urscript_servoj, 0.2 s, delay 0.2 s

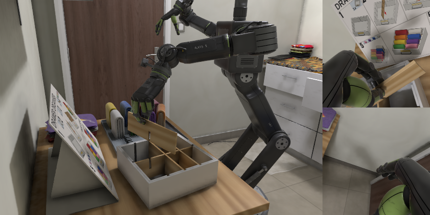R joints 119 56 -73 129 -87 101 -107, 364 -187 425, 0 0 -100, 100 0 0, 96, tips 15 -12 123, 21 106 124, 4 106 125, -13 107 122, -28 104 102. L joints 107 75 -118 90 60 -61 66, 509 536 183, -2 2 -100, -76 -65 1, 1, tips 15 -38 124, 23 -54 125, 7 -54 125, -10 -42 56, -22 -41 51. Torso joints 458. Base. Camera 507 1311 488, -7 -94 -32, -100 7 0
servoj([2.0694, 0.9781, -1.2743, 2.2535, -1.5234, 1.7577, -1.8738]) # right
rq_move(0) # right
set_thumb([0.015, -0.012, 0.123]) # right
set_index([0.021, 0.106, 0.124]) # right
set_middle([0.004, 0.106, 0.125]) # right
set_ring([-0.013, 0.107, 0.122]) # right
set_little([-0.028, 0.104, 0.102]) # right
servoj([1.8639, 1.3092, -2.0509, 1.5654, 1.0451, -1.0656, 1.1454]) # left
rq_move(252) # left
set_thumb([0.015, -0.038, 0.124]) # left
set_index([0.023, -0.054, 0.125]) # left
set_middle([0.007, -0.054, 0.125]) # left
set_ring([-0.010, -0.042, 0.056]) # left
set_little([-0.022, -0.041, 0.051]) # left
set_torso([0.458])
set_base([0.000, 0.000, 0.0000])

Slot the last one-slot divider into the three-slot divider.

servoj([2.0670, 0.9803, -1.2758, 2.2563, -1.5264, 1.7556, -1.8735]) # right
servoj([1.8566, 1.3755, -2.0647, 1.4376, 1.2034, -0.8505, 0.7189]) # left
rq_move(254) # left
set_thumb([0.017, -0.054, 0.118]) # left
set_index([0.023, -0.048, 0.123]) # left
set_middle([0.005, -0.048, 0.122]) # left
set_torso([0.459])
set_base([0.000, 0.000, 0.0002])
